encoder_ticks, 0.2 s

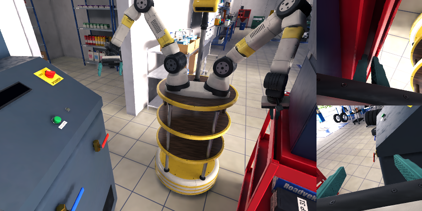R joints 109 20 21 119 59 79 35, 306 -511 1066, 89 32 -34, 33 -94 -2, 110. L joints 68 26 49 134 114 -65 16, 311 420 910, -34 37 -86, -32 -91 -27, 11. Camera 1187 -23 1405, -85 -19 -50, -22 98 1
3286,2272,2287,3403,2718,2943,2450,110,2823,2346,2602,3575,3341,1312,2227,11

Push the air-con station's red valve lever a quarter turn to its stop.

3287,2272,2287,3401,2717,2944,2450,110,2811,2349,2615,3600,3347,1303,2285,0
